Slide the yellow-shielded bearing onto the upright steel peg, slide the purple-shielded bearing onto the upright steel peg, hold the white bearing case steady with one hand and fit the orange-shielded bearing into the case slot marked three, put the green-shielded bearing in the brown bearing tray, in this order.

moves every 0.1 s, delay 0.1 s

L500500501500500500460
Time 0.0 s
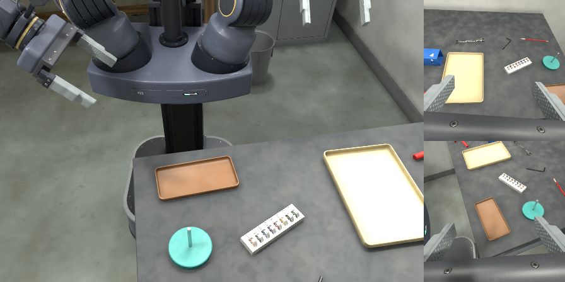C547 R452607386576564491488500401110e397538462 L564599424504558419400499495110e514551532

L500501500501502500460
L499502498501504500460
R500499501 L499504495503509500500
L498507492504514500500
L497510490506517499460
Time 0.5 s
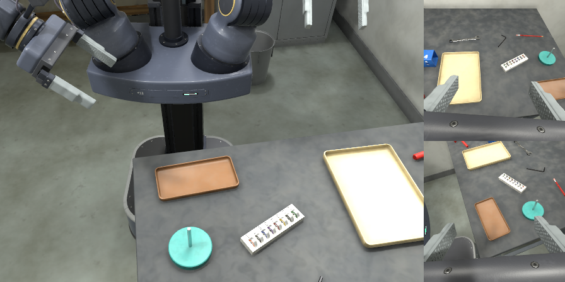C547 R452607386576564491488500401110e397538462 L563601422494562421400499507085e522549530

L497511489506518499460
L497510489506519499460
L497510489506520498500
L497510489506519498500
L496510489506519497500
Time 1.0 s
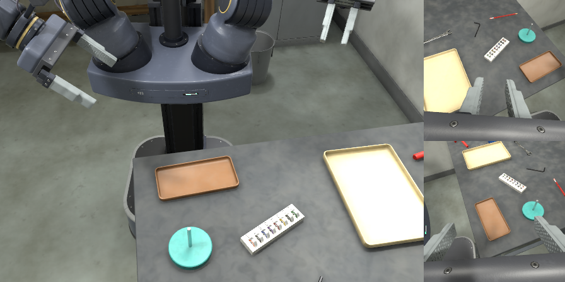C547 R452607386576564491488500401110e397538462 L562607416471570435408499540030e539543517

L496510489505519497500
L497510489505519497500
L497510489505519496500
L496510489505519495500
L496511489504520495500
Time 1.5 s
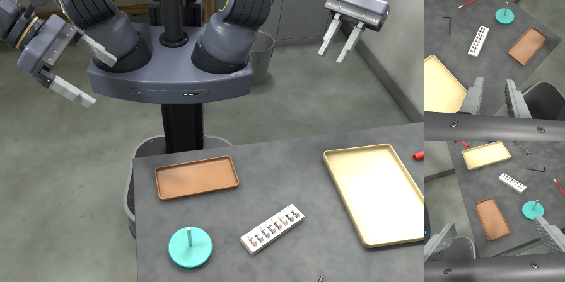C547 R452607386576564491488500401110e397538462 L560612410456578455428499569030e548538498

L497510489504519496500
L497510489504519495500
L496510489503519495500
L495510488503519494500
L496510488503519494500
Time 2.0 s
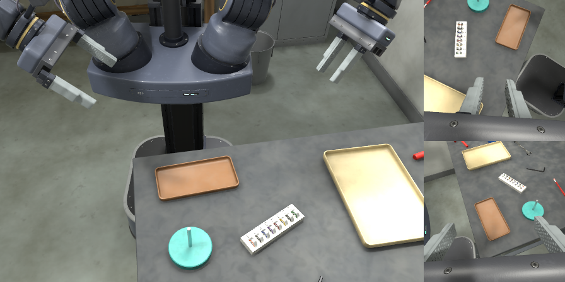C547 R452607386576564491488500401110e397538462 L559618403452585477456499590030e551537479

L496510488502519494500
L496510489501519494500
L496510489501519494500
L496510489501519494500
L496510488500519494500
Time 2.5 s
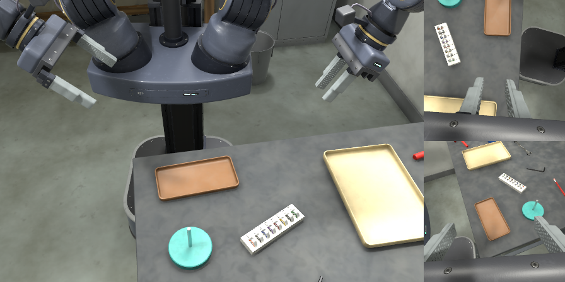C547 R452607386576564491488500401110e397538462 L557624397457590496490499599030e551539463

L495510488500519493500
L495510488500520493500
L495510489499519494500
L495510488498519494500
L496510488498519494500
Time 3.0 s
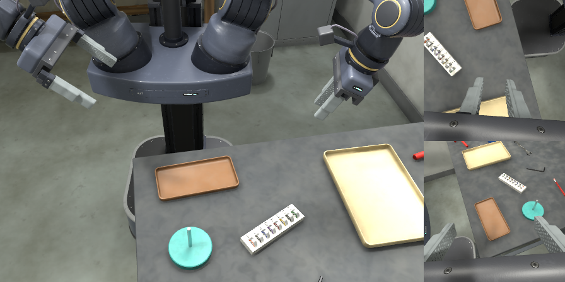C547 R452607386576564491488500401110e397538462 L554629390468594509524499597030e550541452

L495510488498520494500
L495510489497519494500
L495510489496519494500
L495510488496519494500
L495510488496519495500
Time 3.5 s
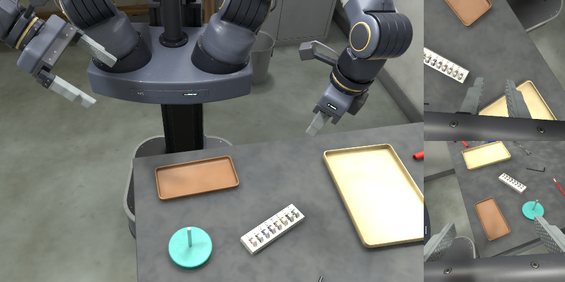C547 R452607386576564491488500401110e397538462 L552635383483598512556500583030e547544445

L495510488496519495500
L495510489495519495500
L495510489495519496500
L494510490495519496500
L494510489495519496500
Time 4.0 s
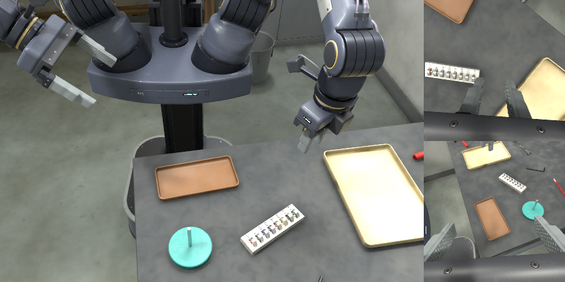C547 R452607386576564491488500401110e397538462 L549641377494599509582500558030e545545440

L494510489494519497500
L494511489494519497500
L495511490494519498500
L495510490494519498500
L495510490493519499500
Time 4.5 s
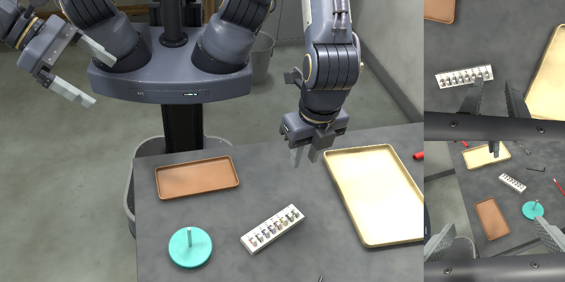C547 R452607386576564491488500401110e397538462 L547647371501600499596500527030e545547438

L494510490493519499500
L494511490493520499500
L495511491493519499500
L495511491493519500500
L495511491494519501500
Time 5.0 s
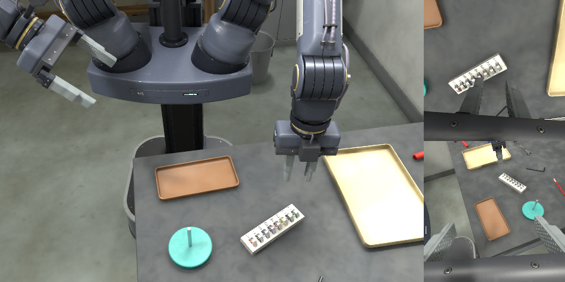C547 R452607386576564491488500401110e397538462 L544653365500599487600499492030e547548436

L495512491494520502500
L495511491494519502500
L495511492493519502500
L495512493493519502500
L496512493494519503500
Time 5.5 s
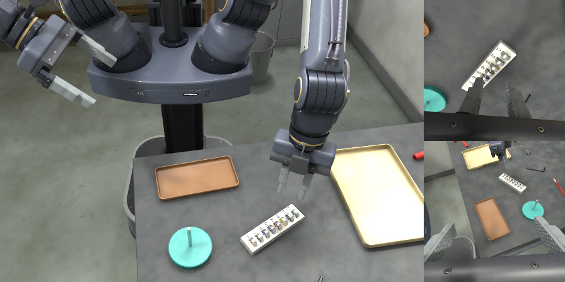C547 R452607386576564491488500401110e397538462 L541659360490597478591500458030e553553434

L496513494495519504500
L496513494495519504500
L496513495494520504500
L497513495495519504500
L497513495495518504500
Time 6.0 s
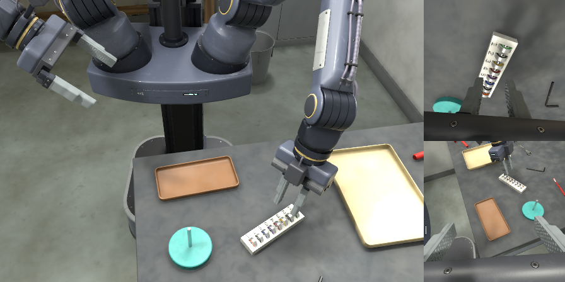C547 R452607386576564491488500401110e397538462 L539666357475594475571500429030e564561431

L498509497497513504500
L499503499498506502500
hold
L499499501
hold
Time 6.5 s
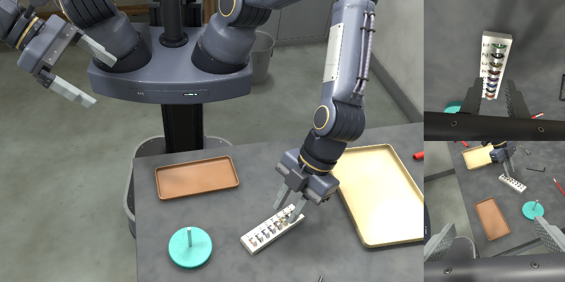C547 R452607386576564491488500401110e397538462 L539669355469592475562500422030e568566430

hold
hold
L499499502
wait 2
L500500501500501500500
L499501500500503501500
L499502500499505501500
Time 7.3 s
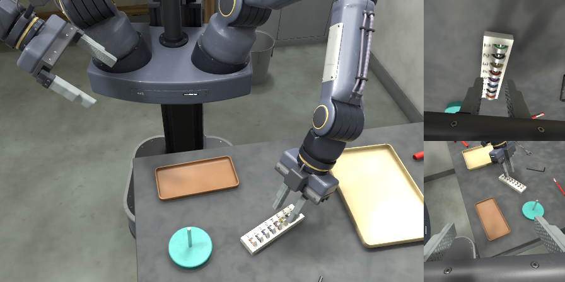C547 R452607386576564491488500401110e397538462 L539669356469592476561500421030e568566430

L499502500
hold
hold
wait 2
L500501501
L500503501
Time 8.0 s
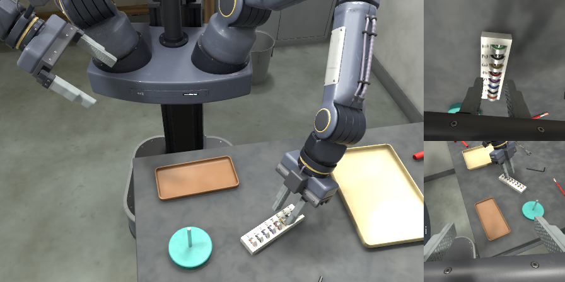C547 R452607386576564491488500401110e397538462 L538670355467591476558500419030e569567430

L500507501
L500509501
L500511501500501501500
L500510500
L500508500
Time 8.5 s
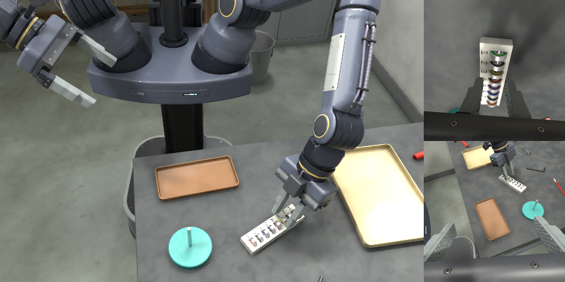C547 R452607386576564491488500401110e397538462 L538675355466591477558500418030e570571428

L500504500
L500502501
hold
hold
hold
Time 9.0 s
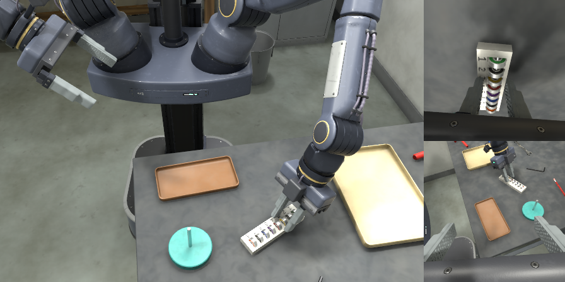C547 R452607386576564491488500401110e397538462 L539677355466591476558500418030e571572427

hold
L500499501500500500470
hold
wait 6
L499497501
L499493501
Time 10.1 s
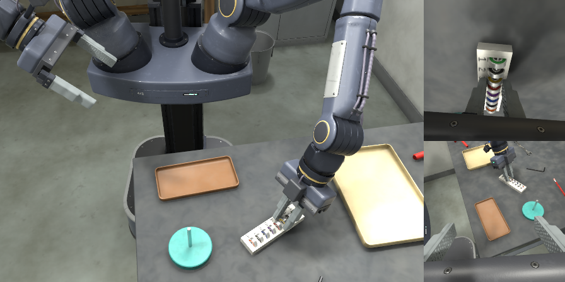C547 R452607386576564491488500401110e397538462 L539677355466591476558500418021e571571427

L499487501
L499481501499501499500
L498480501497504497500
L496482501495508494500
L494485501493511491500
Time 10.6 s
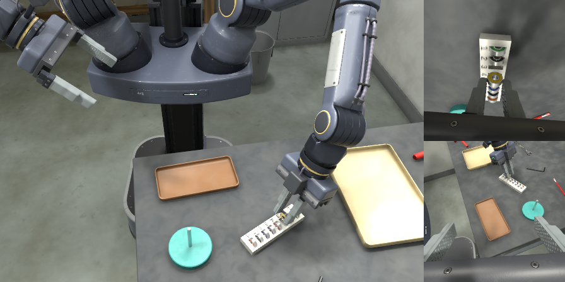C547 R452607386576564491488500401110e397538462 L538669355468591475555496416021e569566430

L493487501491513490500
L493488502490514490500
L493489502490514489500
L493489501490514489500
L492490501490514489500
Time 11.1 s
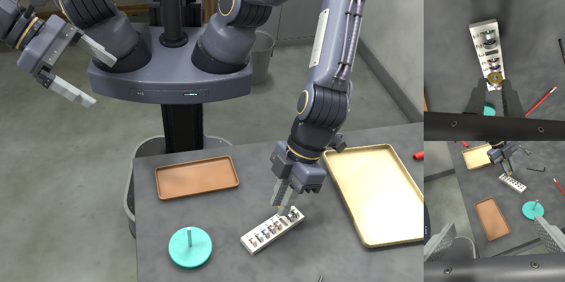C547 R452607386576564491488500401110e397538462 L535663356478592467530474408021e563559434

L491491501490514489500
L489493501490515489500
L489494501490514490500
L489495501490514490500
L489495501490514489500
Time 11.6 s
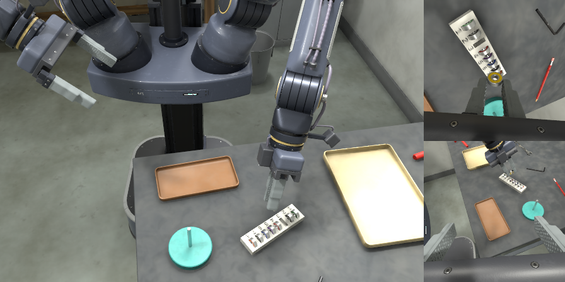C547 R452607386576564491488500401110e397538462 L530660356485588455500455411021e556553436

L488495501490514489500
L488496501490514489500
L488496501490514489500
L488497501490514489500
L488497501490514489500e443492496
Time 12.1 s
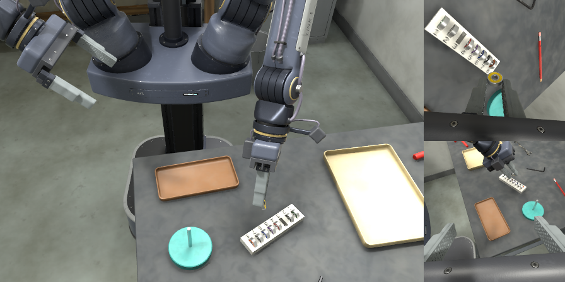C547 R452607386576564491488500401110e397538462 L524658356489581443468443424021e536546435

L489497500490514489500e446497496
L490498500490514489500e450502496
L489498500490514490500e453505495
L489498500490514489500
L490498500490514489500
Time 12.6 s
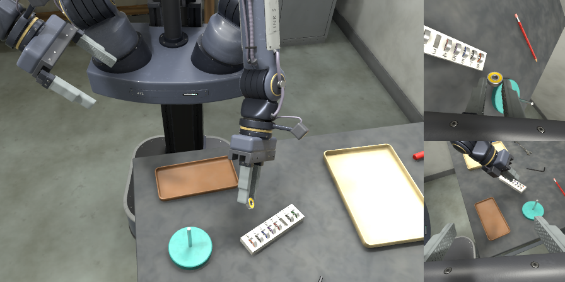C547 R452607386576564491488500401110e397537462 L517657355488573432440440447021e511547433

L490498499490514490500
L489499500490514490500
L489499500490514490500
L489499500490514489500
L489500500490514489500
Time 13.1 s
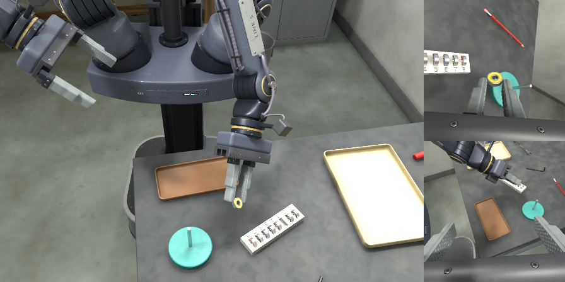C547 R452607386576564491488500401110e397537462 L512656355482563424418447476021e496553430

L489500500489514490500
L489500499490514490500
L489500499490514490500
L489500499490514490500
L490501499490514490500
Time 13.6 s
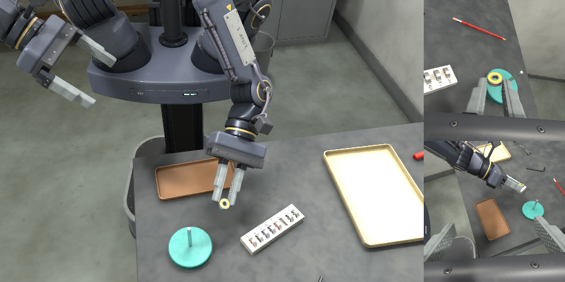C547 R452607386576564491488500401110e397537462 L505657354473553419407463507021e486561427

L490501499490514489500
L489502499490515489500
L489502499490515490500
L490503499490514490500
L490502499490513490500
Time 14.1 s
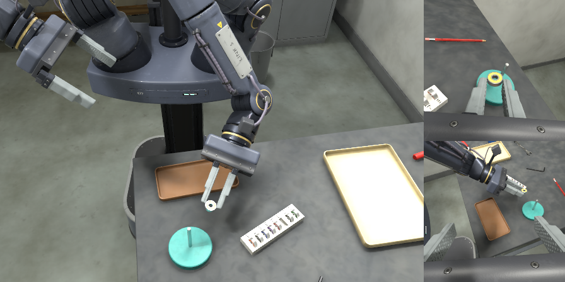C547 R452607386576564491488500401110e397537462 L500658353461545419408485536021e481570422

L492502499492511492500
L494501500494508495500
L497500501497505497500
hold
hold
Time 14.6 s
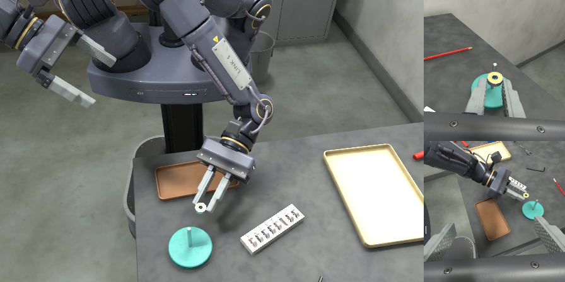C547 R452607386576564491488500401110e397537462 L496659353454541421414500550021e478575420

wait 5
L501499500
hold
hold
L501499501
hold
L500499500
L495500492
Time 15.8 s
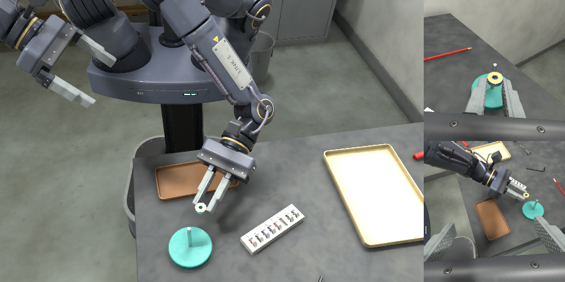C547 R452607386576564491488500401110e397537462 L497659352454541421414500550021e479574420

L490500484
L488500480
L489500482
L493500488
L497501495499500500500
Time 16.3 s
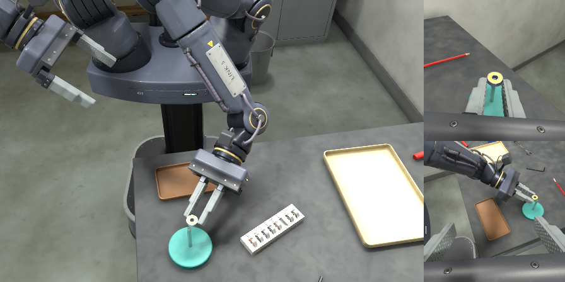C547 R452607386576564491488500401110e397537462 L492659344454541421414500550021e477576420

L500503499
L501504500
L501505501
L500505501
L500503501
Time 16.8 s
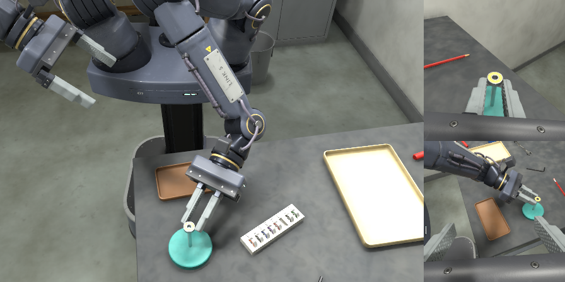C547 R452607386576564491488500401110e397537462 L491661343454540421414500550021e477578419

hold
hold
L501502501
L501506501
L501513501
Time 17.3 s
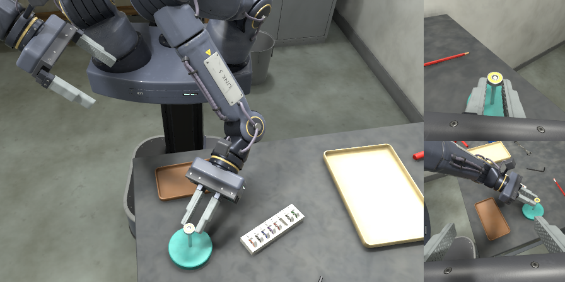C547 R452607386576564491488500401110e397537462 L491663343454541421414500550021e477580418

L501519501
L501521501
L501521501
L500516501
L500509501
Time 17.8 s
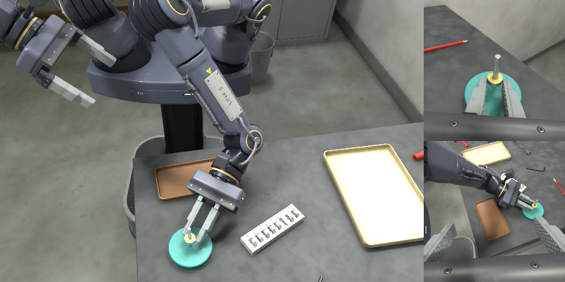C547 R452607386576564491488500401110e397537462 L491673343454540421414500550021e477588414

L501504501
L501501501
hold
hold
L500499501500500500510
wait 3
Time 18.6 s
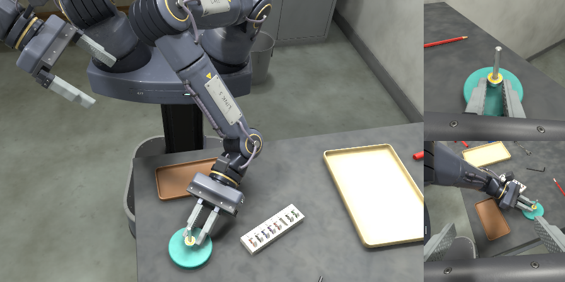C547 R452607386576564491488500401110e397537462 L491675343454541421414500550021e477589414

hold
hold
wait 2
L504495505
L507490510
L509485515502498501500
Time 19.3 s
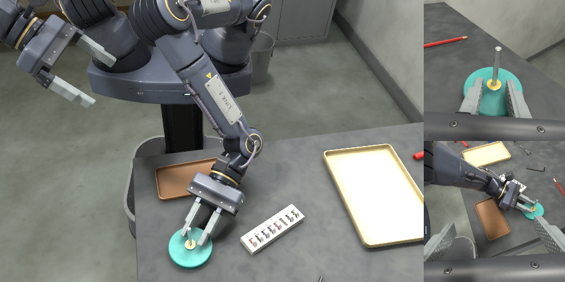C547 R452607386576564491488500401110e397537462 L492673344454541421414500550031e477587414

L509482515503495503500
L508482512506491507500
L505486507508488509500
L504488504509487510500
L504487503509486510500
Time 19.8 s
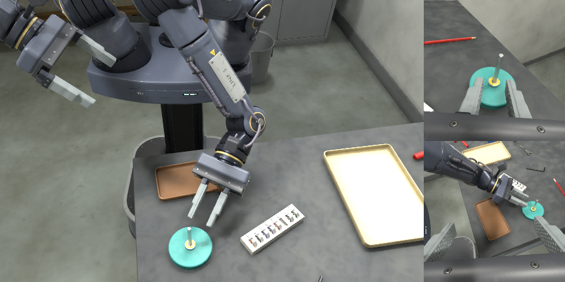C547 R452607386576564491488500401110e397537462 L495666350461544419408487537031e479575420

L505488504510486511500
L505488504510486511500
L507490503510486510500
L508491503510486510500
L509492503510486510500
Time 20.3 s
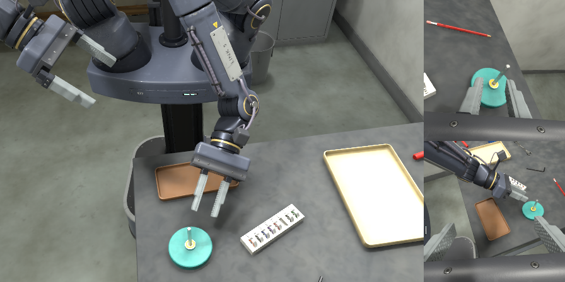C547 R452607386576564491488500401110e397537462 L498660351473552419407465509031e485562427

L510494503509486510500
L511495502509486510500
L512495502510486511500
L512496502510487511500
L512496502509486510500
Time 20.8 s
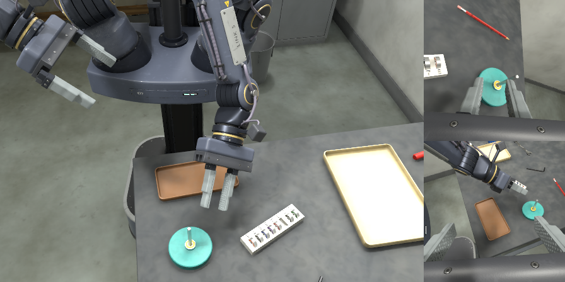C547 R452607386576564491488500401110e397537462 L503657352482561423417449479031e497552431

L512497502509486510500
L511498501510486510500
L513499501510486511500
L512500501510486510500
L512501501509486510500
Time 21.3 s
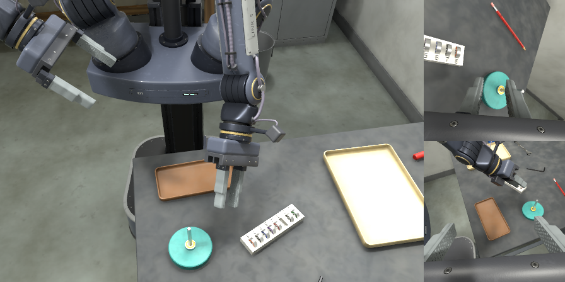C547 R452607386576564491488500401110e397537462 L510657352488571431437441450031e512547432

L511502501509487510500
L512502501510486511500
L512502501510486511500
L512501500510486511500
L511502500509487510500
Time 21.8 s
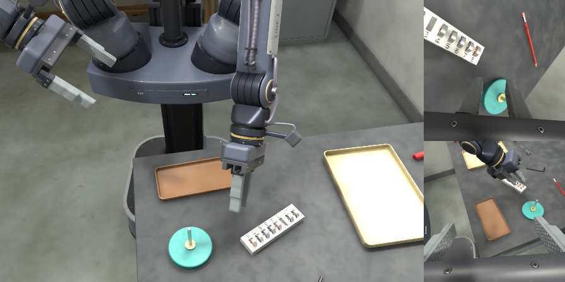C547 R452607386576564491488500401110e397537462 L516658352490580441464442427031e531547432

L512503500510486510500
L511504501510487510500
L512504500509486511500
L511504500509486511500
L510505500510487510500
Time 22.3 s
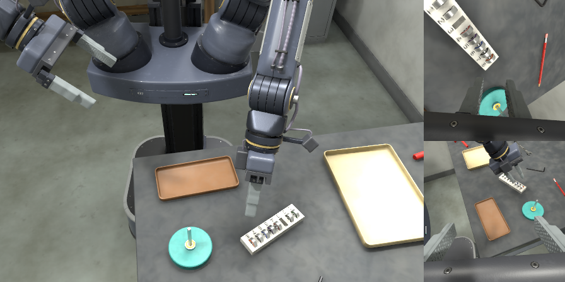C547 R452607386576564491488500401110e397537462 L522660352487587453495452412031e546552430

L510506500510487510500
L510506500509486511500
L509507500509486511500
L509508500510486510500
L507509500509487510500
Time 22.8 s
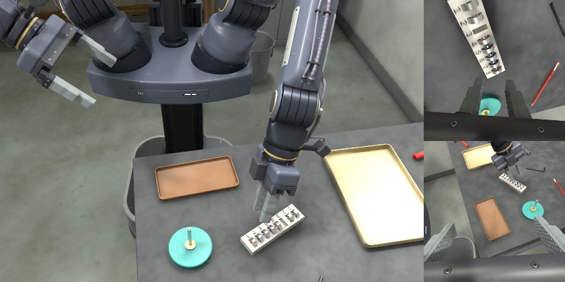C547 R452607386576564491488500401110e397537462 L527664351480591465525470408031e554558428

L507509500509486510500
L507510500510486510500
L507509499509487510500
L506509500508488509500
L505506500506490507500
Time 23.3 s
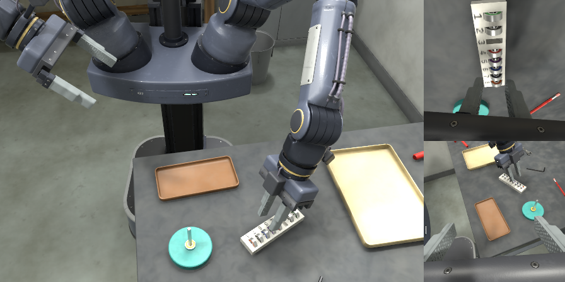C547 R452607386576564491488500401110e397537462 L531669351471592474551492414031e559565424

L503504501504494505500
L501501500502497502500
L500500501
L500499501500500500500
hold
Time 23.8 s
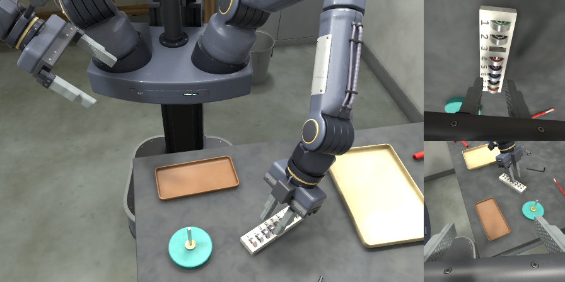C547 R452607386576564491488500401110e397537462 L532671350467592477558500419031e560566423

hold
hold
L500501501
L500503501
L499506501
L499508500
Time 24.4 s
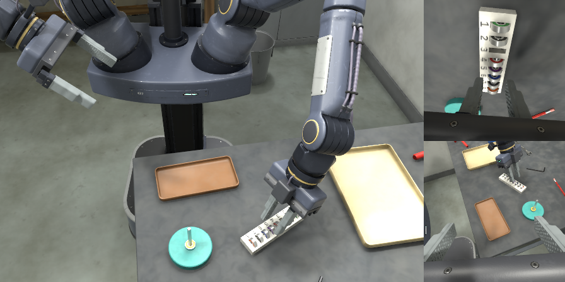C547 R452607386576564491488500401110e397537462 L532672351467592477558500418031e561567423

L499510500
L500509500499500500500
L500507501
L499504501
L499501501
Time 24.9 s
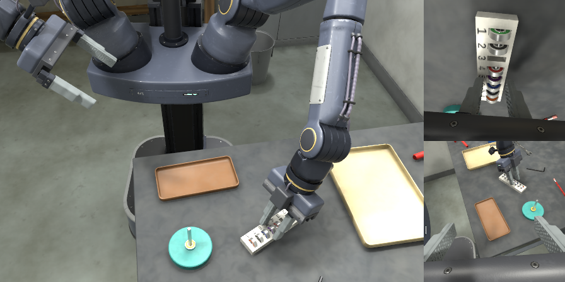C547 R452607386576564491488500401110e397537462 L532677350467591476558500418031e561570421

hold
hold
hold
hold
L500500501500500500469
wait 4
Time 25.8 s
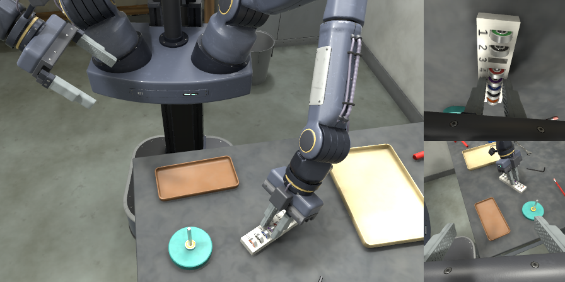C547 R452607386576564491488500401110e397537462 L532677350467591476558500418021e561570421

hold
L500497501
L500494501
L499487501
L499481501499502499500
L498480501497504497500
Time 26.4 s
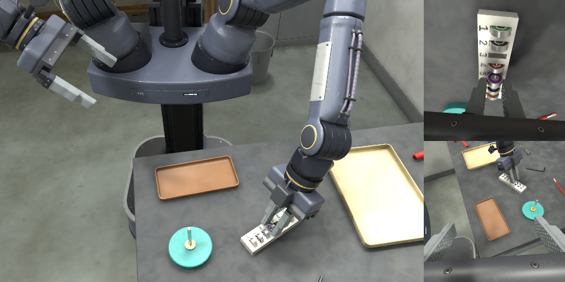C547 R452607386576564491488500401110e397537462 L532672350467591476557499418021e561567423

L496483501494508494500
L495487502492511492500
L494488502491513490500
L495490502491514489500
L494489502490514489500
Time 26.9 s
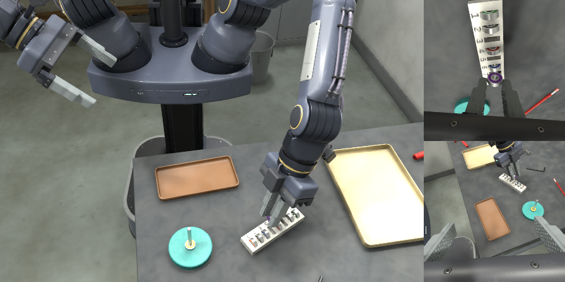C547 R452607386576564491488500401110e397537462 L529665351475592470538480410021e557560427

L494490502490514489500
L494490502490514489500
L494491502490515489500
L493492502490514490500
L492493502490514490500
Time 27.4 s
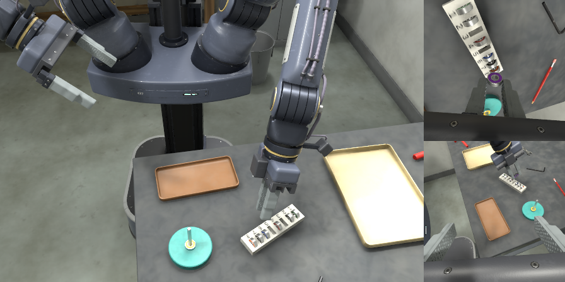C547 R452607386576564491488500401110e397537462 L526661351484590458509459409021e552554430

L492494502490514489500
L491495502490514489500
L490495502490514489500
L490495502490514490500
L491496502490514490500
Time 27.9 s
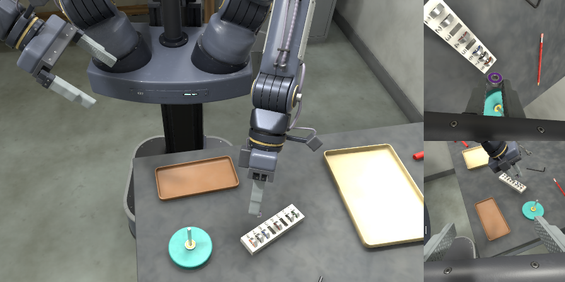C547 R452607386576564491488500401110e397537462 L521659352488584446477445420021e541549432

L491497502490514489500
L490497502490514489500
L490497502490514489500
L490497502490514489500
L490497502490514489500e465502499
